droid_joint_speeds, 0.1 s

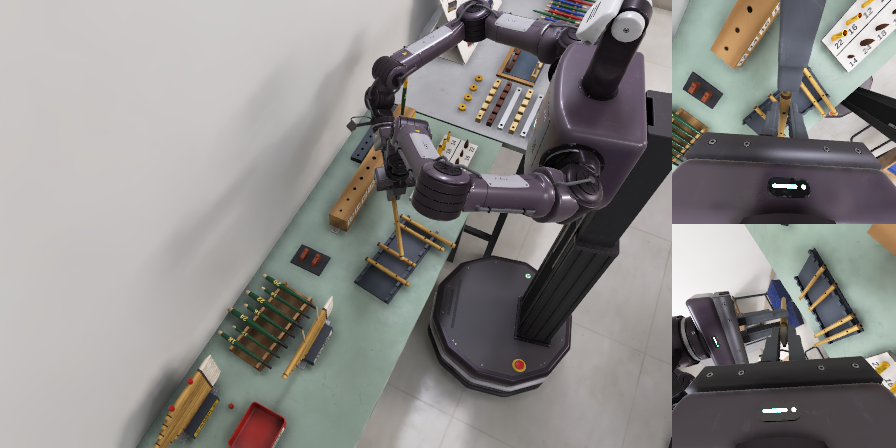R joints 77 31 -91 81 -52 41 123, 472 42 1019, -34 77 -53, 26 -47 -85, 10. L joints 114 29 -124 111 -57 10 104, 449 93 991, 4 -9 -99, -91 -41 0, 12. Torso joints 800. Base. Camera 331 986 2220, 17 -52 -84, -96 -27 -3

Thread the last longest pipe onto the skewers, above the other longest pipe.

[0.00, 0.00, 0.00, 0.00, 0.00, 0.00, 0.00, 1.00, 0.00, 0.00, 0.00, 0.00, 0.00, 0.00, 0.00, 1.00, 0.000, 0.000, 0.000, 0.00]
